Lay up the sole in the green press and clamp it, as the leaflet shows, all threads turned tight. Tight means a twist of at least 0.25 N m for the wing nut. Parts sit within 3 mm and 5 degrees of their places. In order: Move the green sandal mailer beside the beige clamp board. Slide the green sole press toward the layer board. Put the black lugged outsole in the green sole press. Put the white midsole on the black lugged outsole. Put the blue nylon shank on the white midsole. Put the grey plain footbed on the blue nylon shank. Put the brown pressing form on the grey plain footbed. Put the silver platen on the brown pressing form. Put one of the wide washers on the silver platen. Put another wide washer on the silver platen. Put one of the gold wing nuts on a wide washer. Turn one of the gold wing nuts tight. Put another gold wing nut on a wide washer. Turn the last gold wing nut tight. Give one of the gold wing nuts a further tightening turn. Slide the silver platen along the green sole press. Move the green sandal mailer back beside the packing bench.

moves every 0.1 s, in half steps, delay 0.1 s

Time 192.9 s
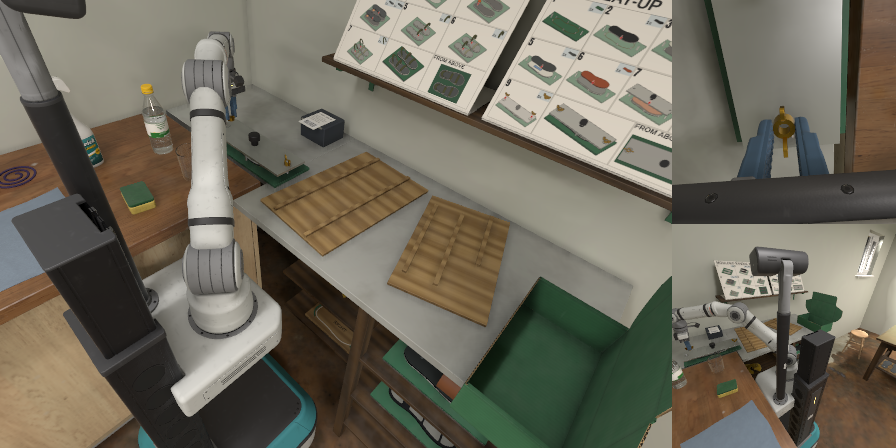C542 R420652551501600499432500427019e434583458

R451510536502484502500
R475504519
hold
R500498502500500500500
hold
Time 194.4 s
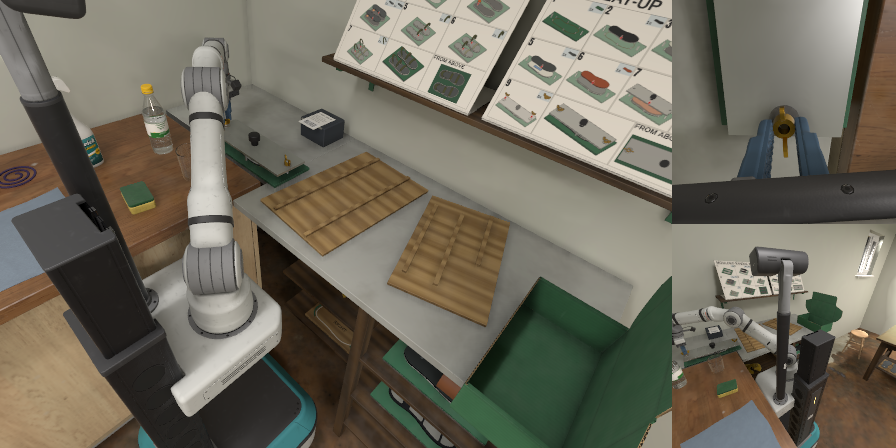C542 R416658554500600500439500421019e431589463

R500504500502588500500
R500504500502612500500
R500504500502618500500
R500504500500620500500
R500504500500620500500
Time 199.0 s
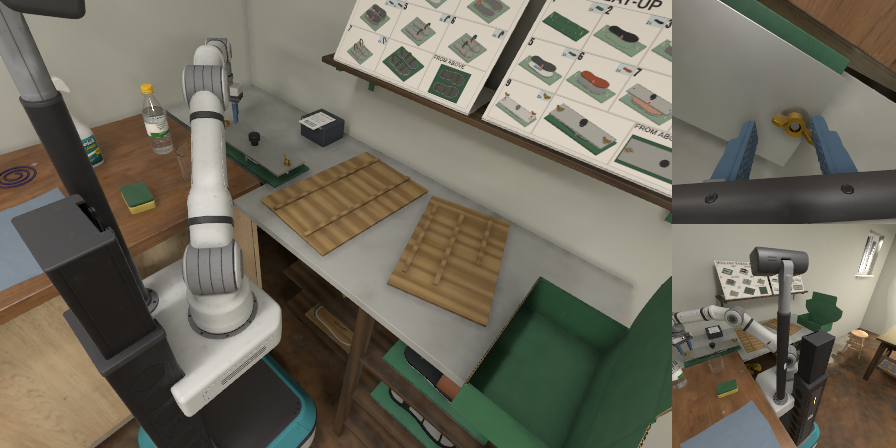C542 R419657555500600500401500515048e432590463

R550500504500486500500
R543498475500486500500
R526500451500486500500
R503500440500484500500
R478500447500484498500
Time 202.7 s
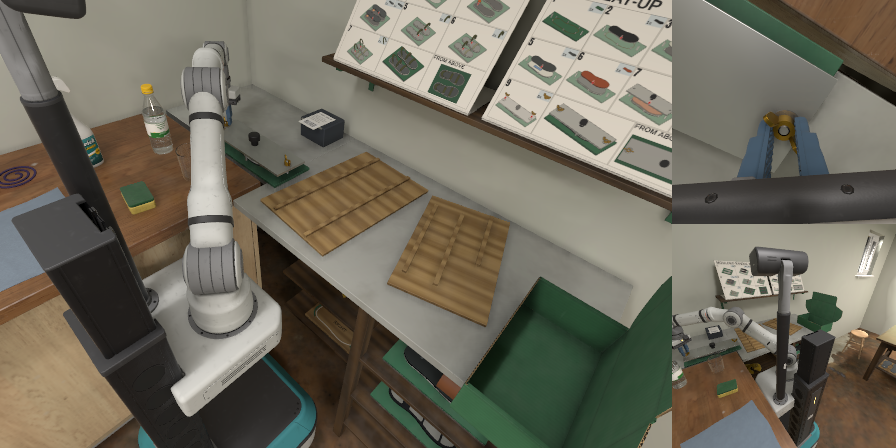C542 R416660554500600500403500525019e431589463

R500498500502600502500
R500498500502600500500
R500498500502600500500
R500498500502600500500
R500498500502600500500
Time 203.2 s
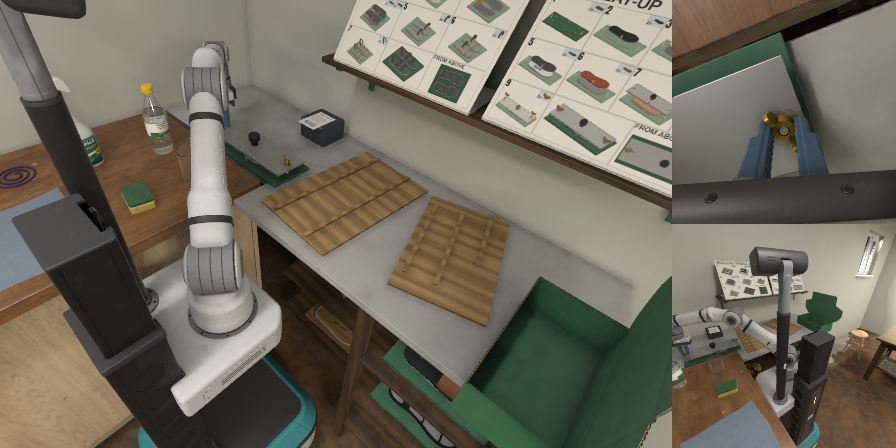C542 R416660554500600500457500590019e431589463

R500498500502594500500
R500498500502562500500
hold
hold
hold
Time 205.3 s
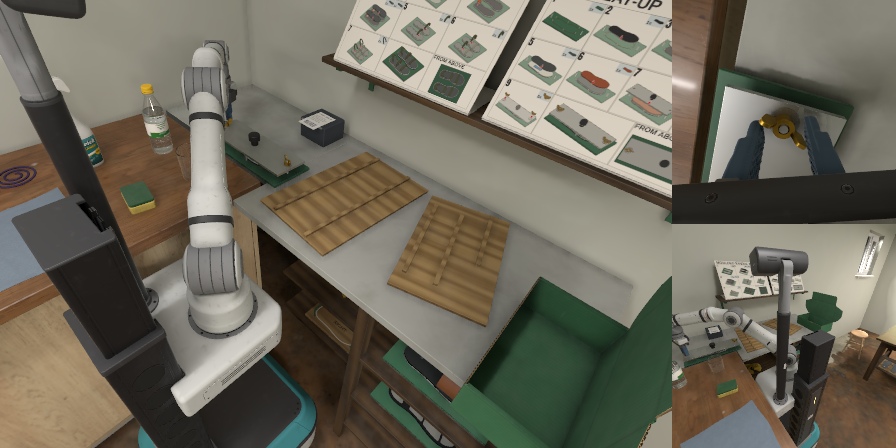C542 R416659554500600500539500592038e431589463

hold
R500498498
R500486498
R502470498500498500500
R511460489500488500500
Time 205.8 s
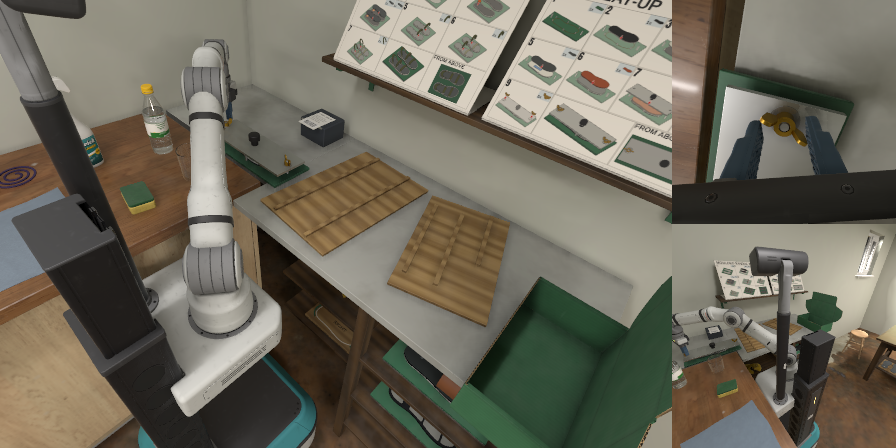C542 R416658554500600500541500591038e431589462

R528462473500474500500
R553470450500450500500
R573478432500430500500
R582484422498420500500
R585486420498418500500
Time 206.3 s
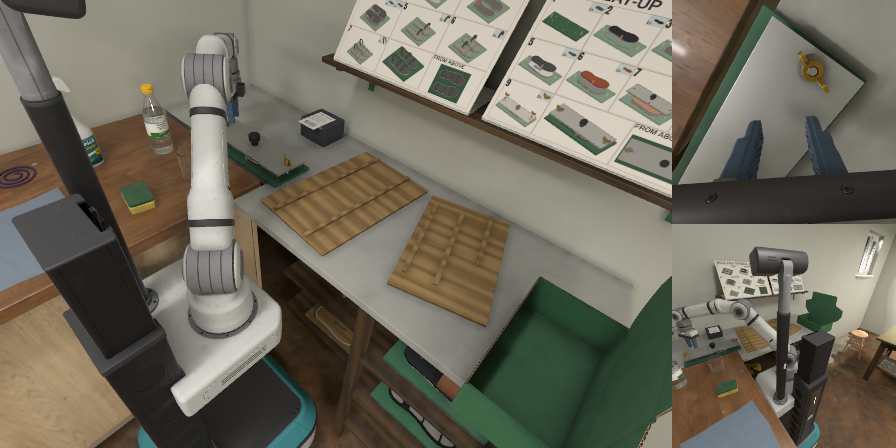C542 R428650543500600501503499600038e436578453

R585490420498418500500
R585494418498418500500
R583498418498418498500
R583502420498418498500
R584506422498418500500
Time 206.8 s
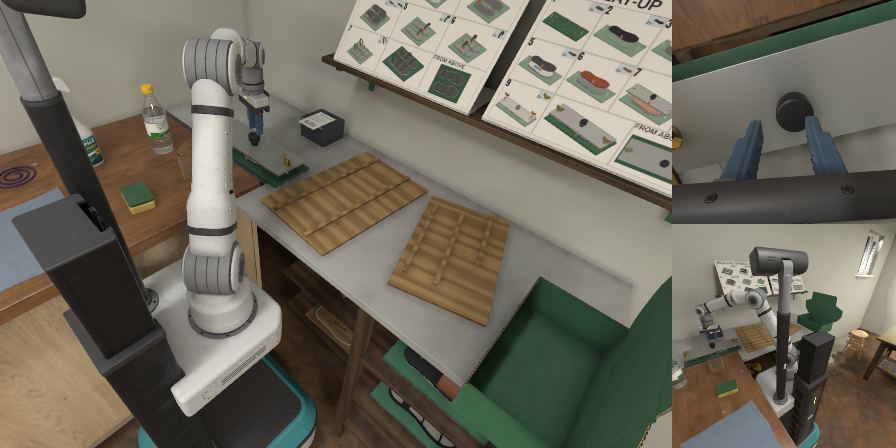C542 R449648523500600501436500577038e445565434

R584510422498418500500
R582514422498418500500
R576516427498424498500
R562516441498438498500
R546512457498456498500
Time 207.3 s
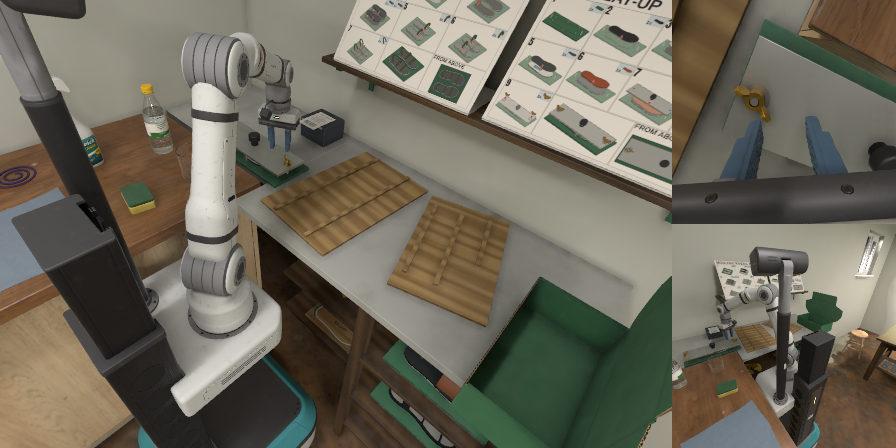C542 R470652503500600500402500518038e451558420

R525506477500476500500
hold
hold
hold
hold
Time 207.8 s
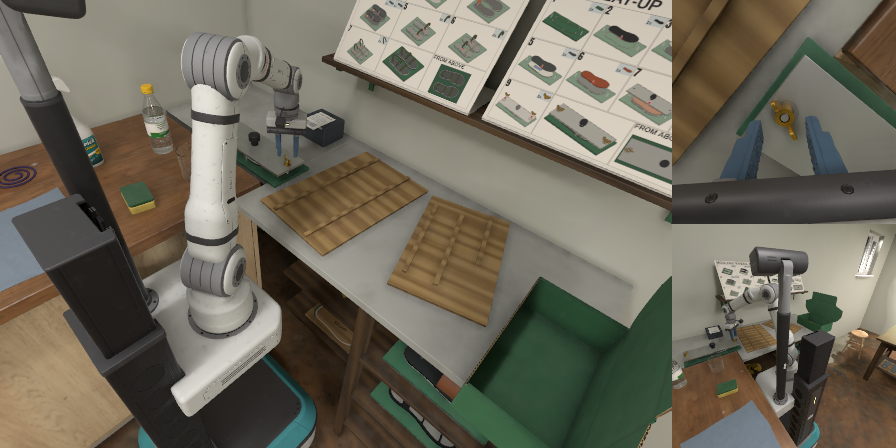C542 R475653499500600501400500503038e452557416

hold
hold
R500500502
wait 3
R500514498
R498528498
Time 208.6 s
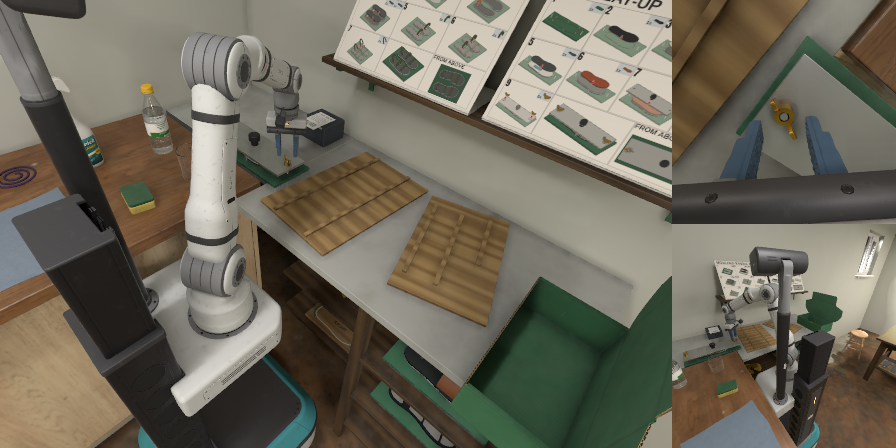C542 R474653500500600500400500503038e452557416

R500534500
R500528500
R500518500
hold
hold
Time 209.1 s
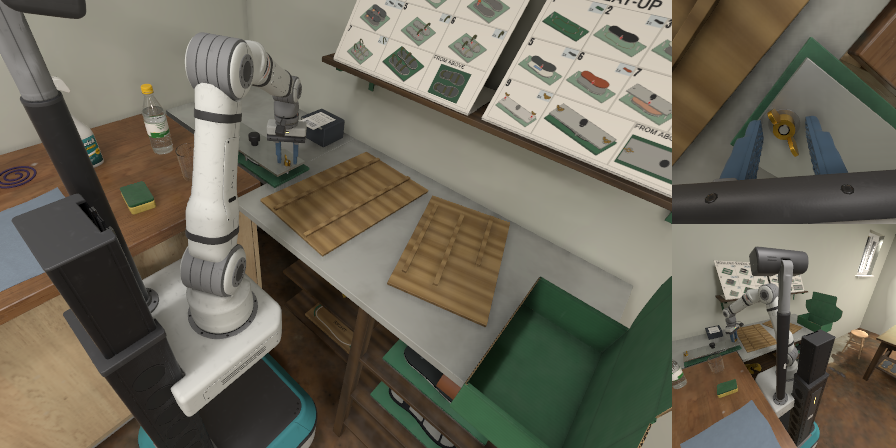C542 R474660499500600500400500503038e453558419

R500498500500498500472
hold
hold
hold
hold
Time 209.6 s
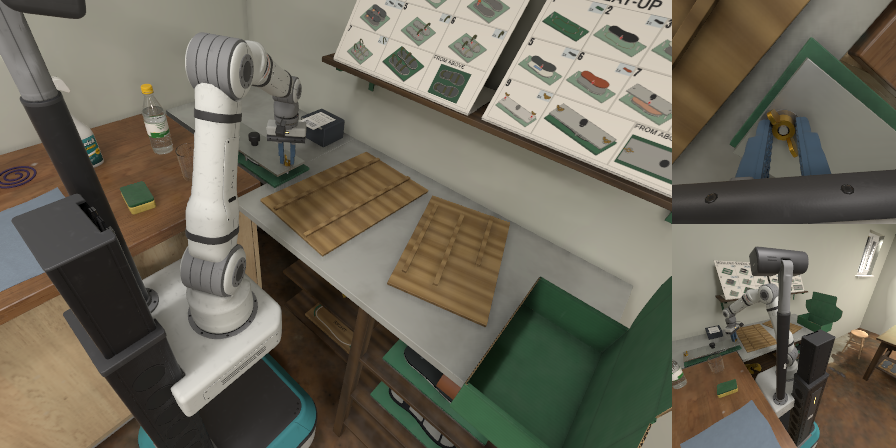C542 R474660499500600500400500502018e453558419

hold
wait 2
R500500500500542500500
R500500500500584500500
R500500500500604500500
R500500500500606500500
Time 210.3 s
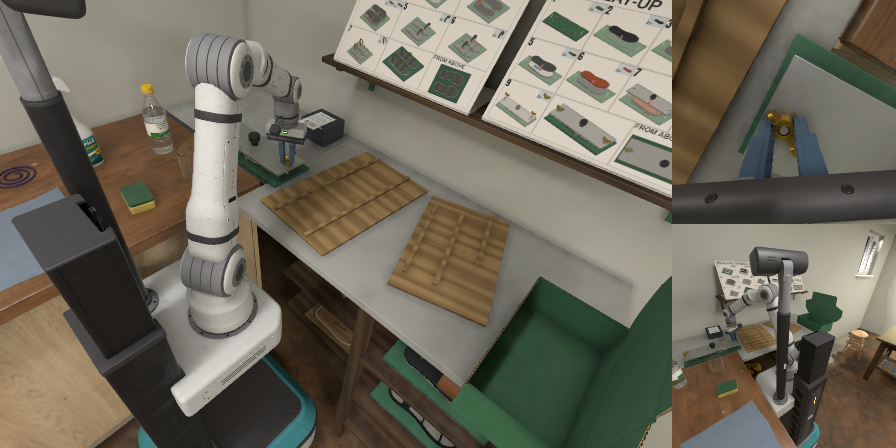C542 R474660499500600500404500529018e453558419

R498500500502606500500
R498500500502606500500
R498500500502606500500
R498500500500606500500
R498500500502606500500
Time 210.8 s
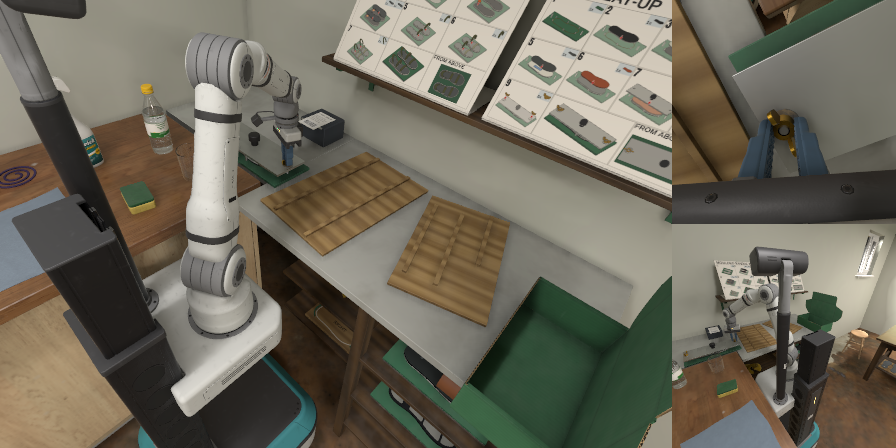C542 R475660499500600500465500594018e453558419

R500500500502608500500
R500500500502608500500
R500500500500600500500
R500500500500566500500
hold
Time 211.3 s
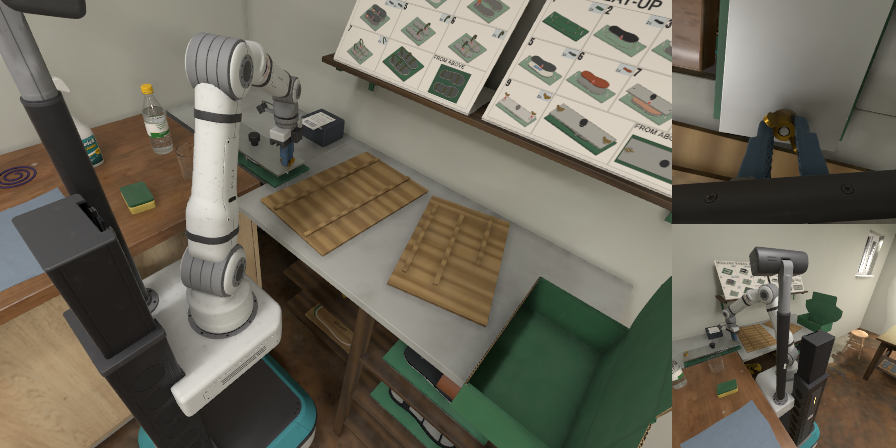C542 R474660499500600500552500585019e452558419

R500498500500508500500
hold
hold
R500498500502520500500
R500498500502534500500
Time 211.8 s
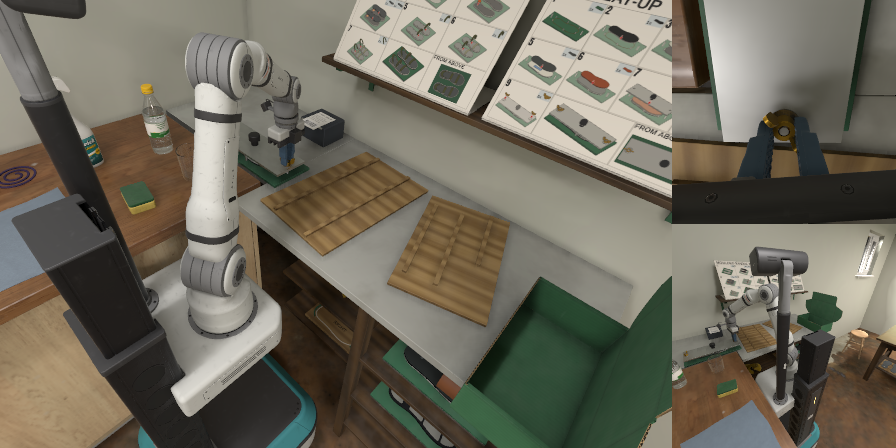C542 R474660499500600500563500578019e452558419

R500498500500530500500
hold
hold
hold
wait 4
R500498500500520500500
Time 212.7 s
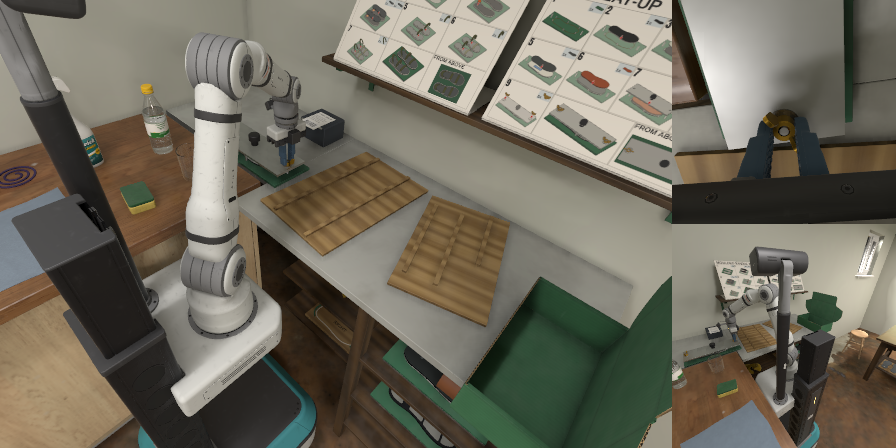C542 R474660499500600500574500568019e452558419

R500498500500536500500
R500498500500530500500
hold
hold
R500498500502540500500
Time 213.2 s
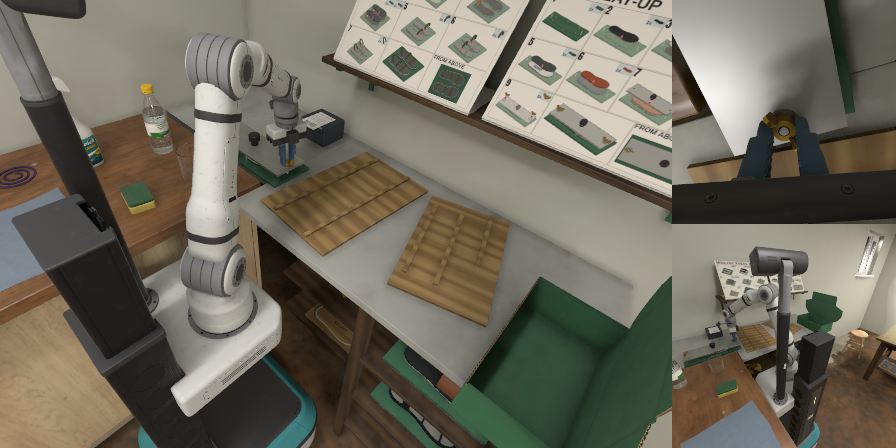C542 R474660499500600500583500556019e453558419

R500498500502572500500
R500498500502560500500
R500498500500534500500
hold
hold
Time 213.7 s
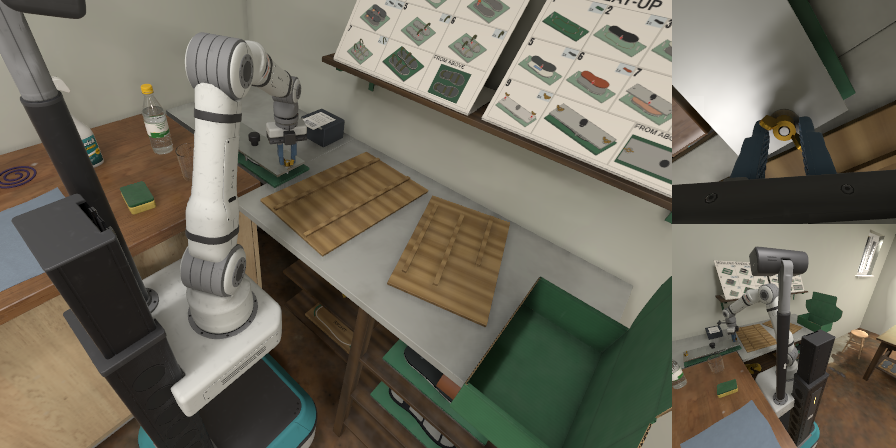C542 R474660499500600500595500530026e453558419

R500498500502514500512
hold
hold
hold
R500496500
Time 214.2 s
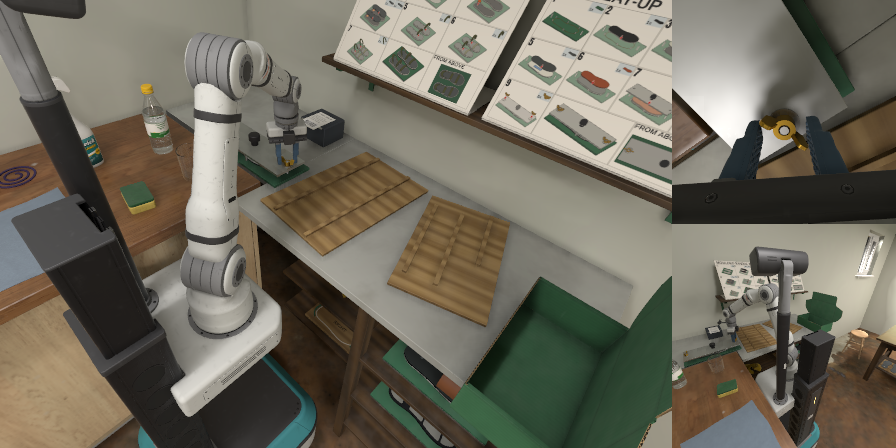C542 R474659499500600501597500526038e453558419

R500478498
R500460498500498500540
R500456498498486500540
R502462498498468500540
R504478497498436500540
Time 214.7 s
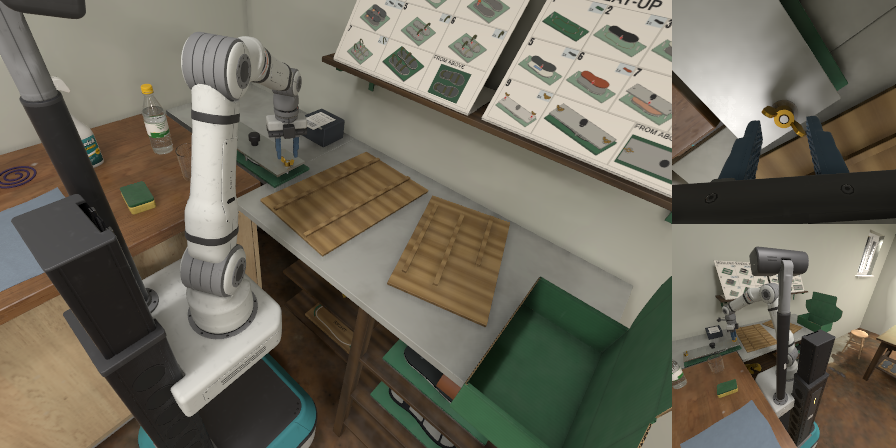C542 R474653499500600500596500528043e452557416

R507490493500408500500
R509500493500392500500
R509502493498388500500
R507500493498386500500
R507500493498386500500
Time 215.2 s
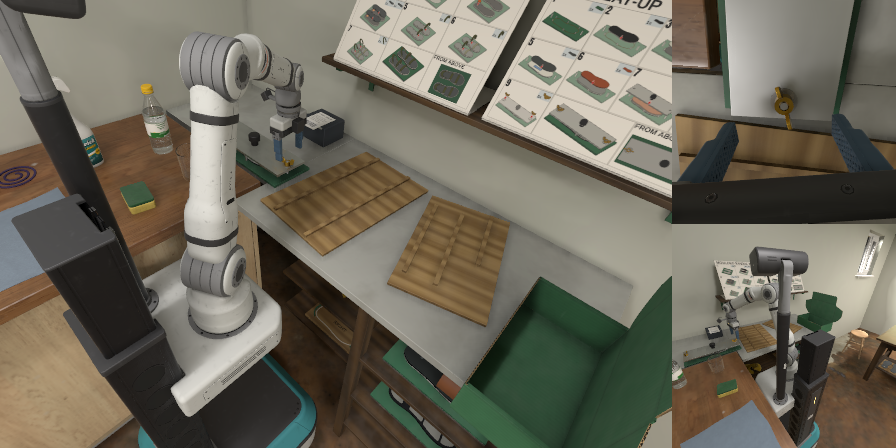C542 R476650498500600500549500587083e452557414

R509500491500388500500
R509500491500388500500
R507498491498388500500
R507498493498388500500
R507500493498388500500
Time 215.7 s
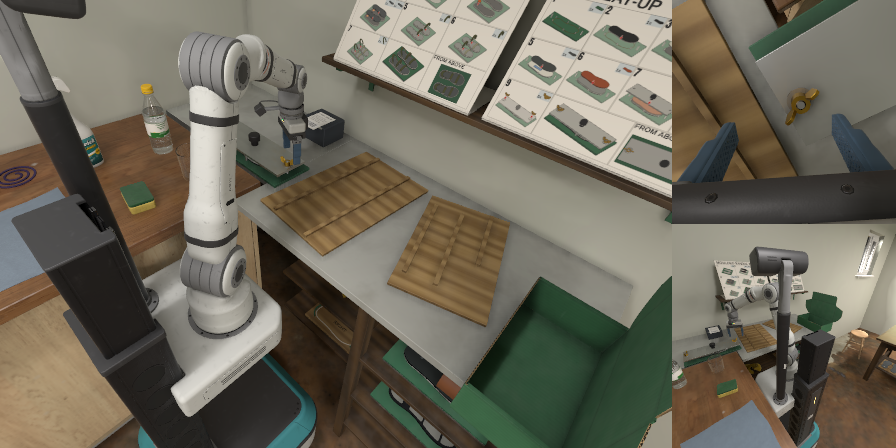C542 R478650496500600500454500589083e452556413

R509500493498388500500
R509500493500388500500
R509500493500386500500
R507500491498386500500
R507500491498388500500
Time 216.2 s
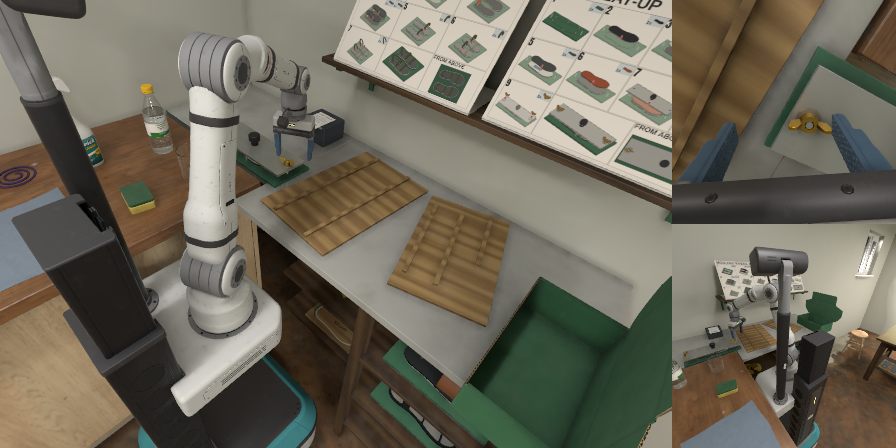C542 R480650494500600501400500510083e452556412

R507500493498392500500
R507504493500402500500
R505520495500432500500
R502538498500466500500
R500548500500488500500
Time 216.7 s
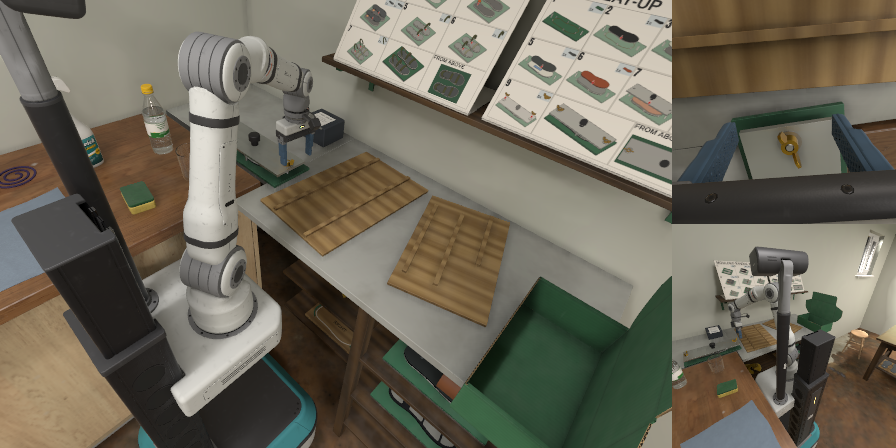C542 R482652492500600500428500431083e453556411

R500550500
R500546500
R500540500
R500524500
hold
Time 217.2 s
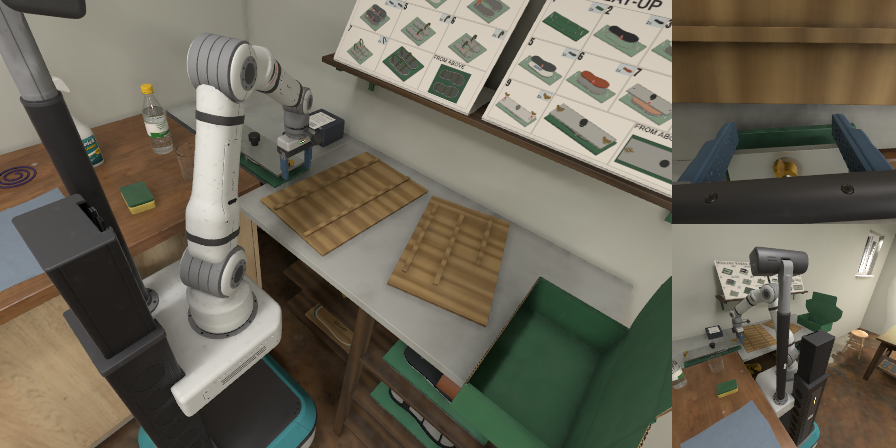C542 R482664492500600500431500427083e455558416

hold
hold
R493500507
R486500512
R482500516
R482500518
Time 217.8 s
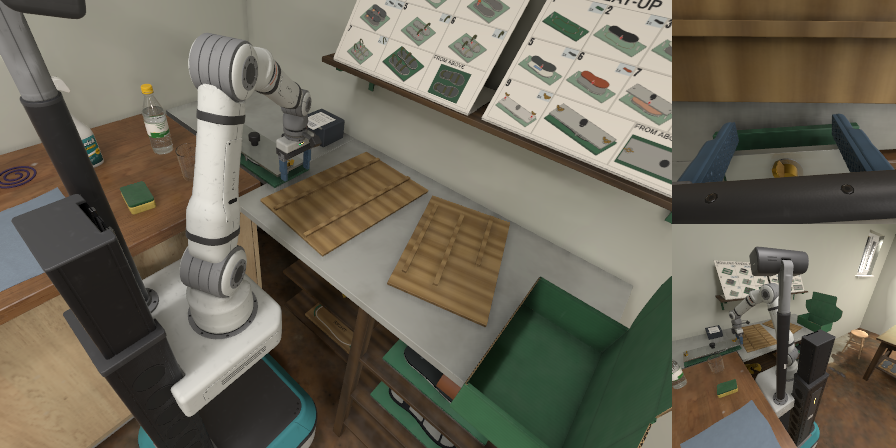C542 R481665493500600500431500427083e455558417

R477498525
R465498540
R451500554
R442498563
R496502503500500500500
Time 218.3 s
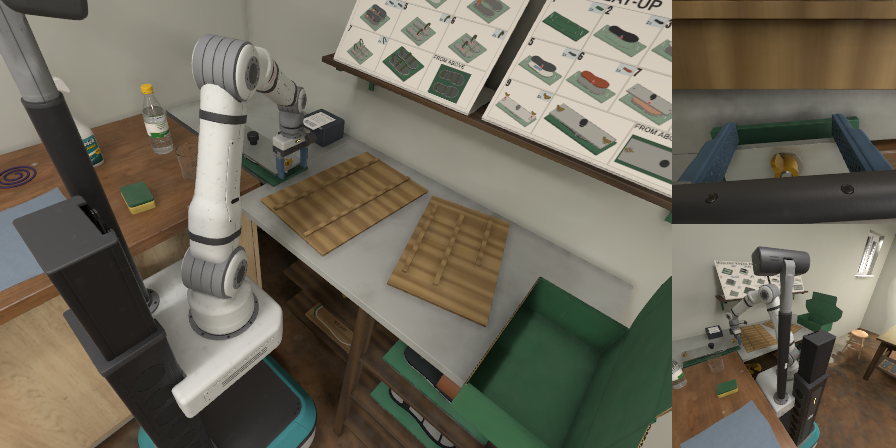C542 R478665496501600498431499428083e454559421

hold
R509502489500500502500
hold
hold
R493498507504500502500
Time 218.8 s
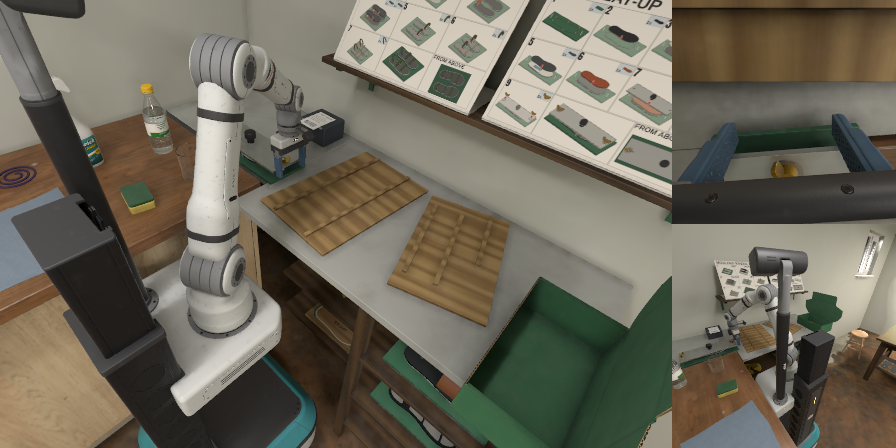C542 R478666496502600496431499428083e454559421

R484498518504500502500
R479498522505500505500
R479500522
R472500531
R463498542504500502500
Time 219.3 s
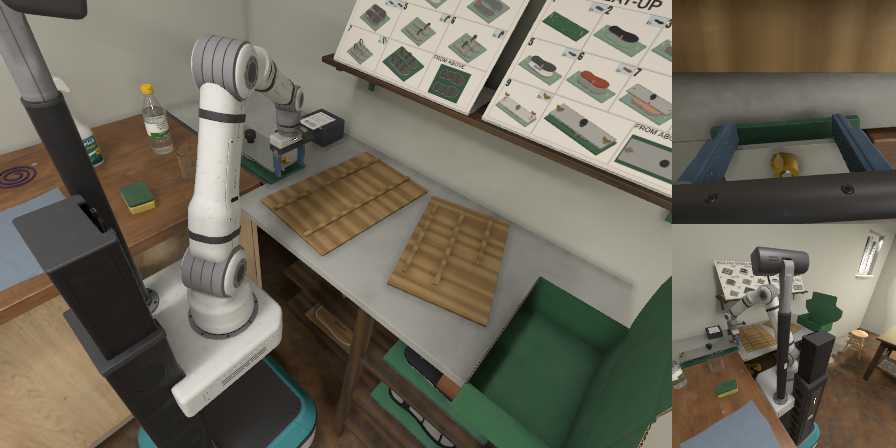C542 R476665498500600499431499428083e454559422

R456498549
R498502502500500500500
R498502500
hold
hold
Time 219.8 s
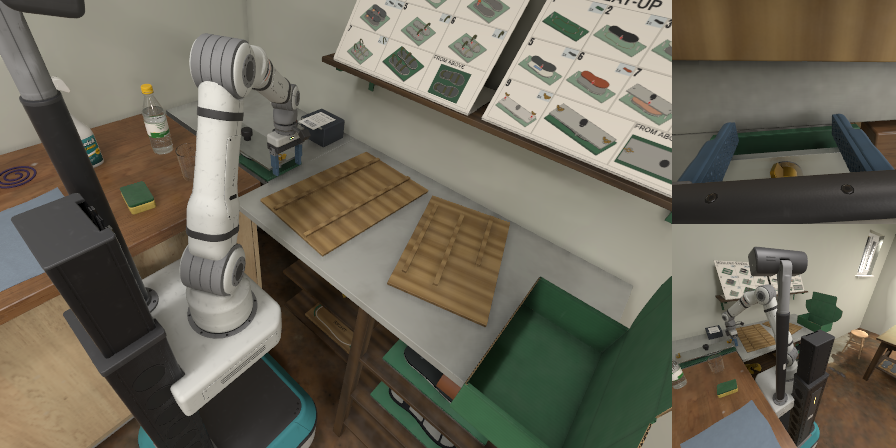C542 R474666500502600497431499428083e453560423

hold
R491500511
R479498526
R469500536
R458500549
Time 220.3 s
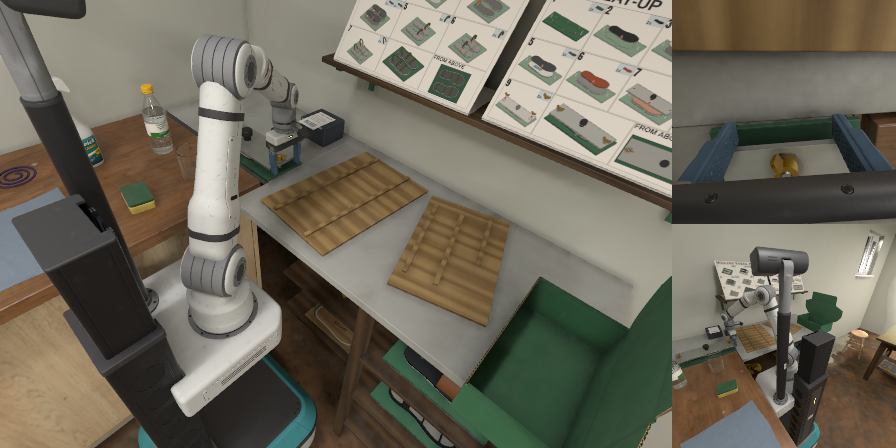C542 R473666502501600497431499428083e453561425

R444498562
R493504505498500500500
R500504498
R507504491498500500500
hold
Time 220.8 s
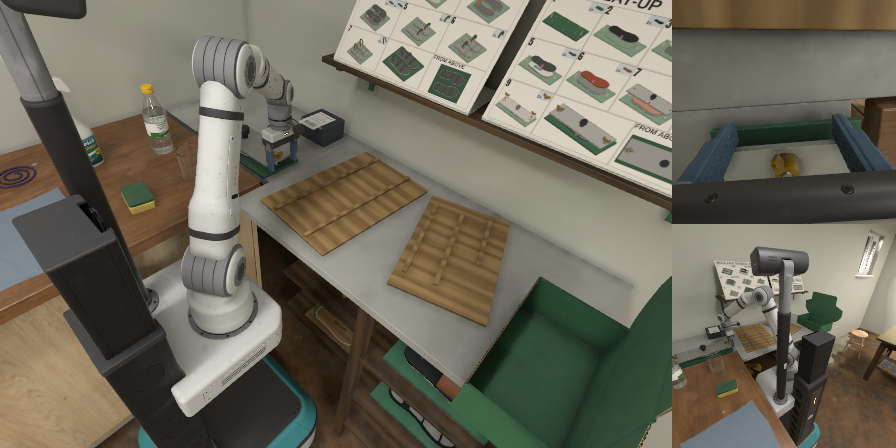C542 R470666505503600496431499427083e452562427

hold
R500476498502500500517
R502454498504500502500
R504430497506500503500
R502420498506502503478
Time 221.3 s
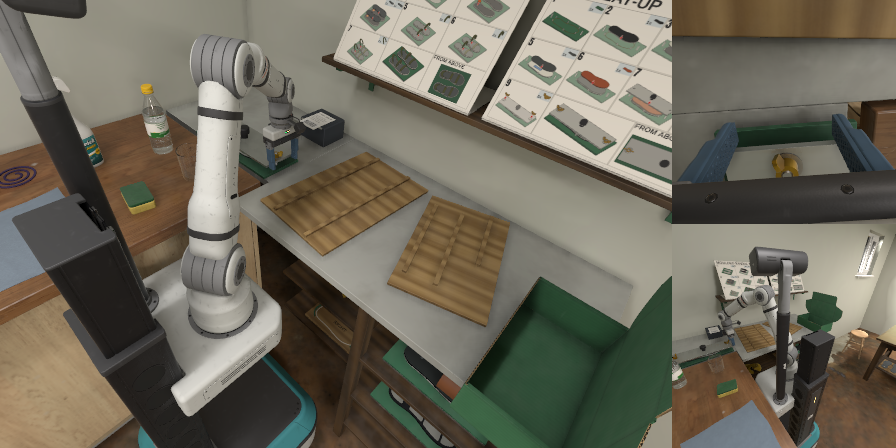C542 R471662504502600496431499427088e452560424

R493416509510508503500
R479420524516516504500
R456442549524530505500
R435464571532542506500
R424484579535548508500
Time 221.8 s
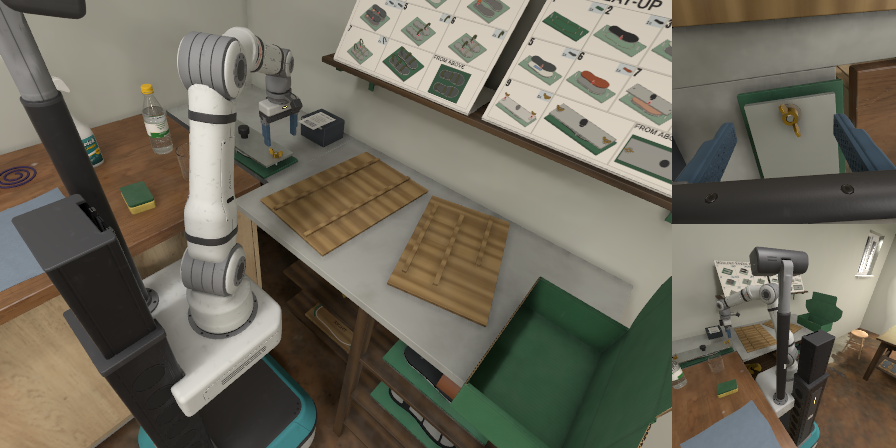C542 R467643508500600508423505436082e450557416

R424492579539548511500
R424506575543546513500
R424514573546544518500
R425520567548542522500
R430520564546540522500
